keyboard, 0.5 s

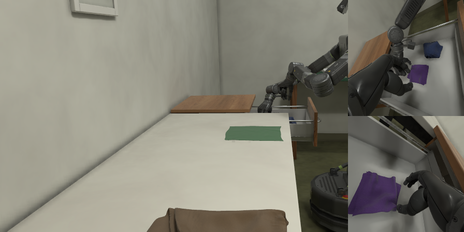R 582 561 2245, -5 100 2, -67 -2 -74, 58, tips 15 10 124, 23 83 125, 6 84 125, -10 40 66, -21 39 59. L 686 395 2132, -1 100 1, 30 1 -95, 26, tips 15 -26 124, 23 -67 125, 7 -67 126, -10 -40 66, -21 -39 59. Base. Camera 1227, -1 21 98, 100 7 0

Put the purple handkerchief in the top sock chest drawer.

R> a5 f6 s6 e8 j1 x1 L> a15 r39 s36 q12 x1
